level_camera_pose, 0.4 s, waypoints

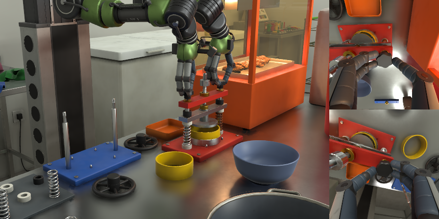R 66 286 1149, 0 100 -2, -33 -1 -94, 27, tips 0 -23 144, 12 21 146, -12 21 146. L 178 287 1276, -1 100 -1, 75 1 66, 27, tips 0 25 144, 12 -20 146, -12 -20 146. Base. Camera 488, 0 29 96, 100 0 0
R516572537500600498467499406027t500500500i500500500m500500500 L544572569499600499575501566027t500500500i500500500m500500500 B500500500

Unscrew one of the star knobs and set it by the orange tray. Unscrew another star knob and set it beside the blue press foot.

R516571537500600500500500400012t500515495i500489496m500490497 L545571569500600500550500586012t500486496i500511497m500510497
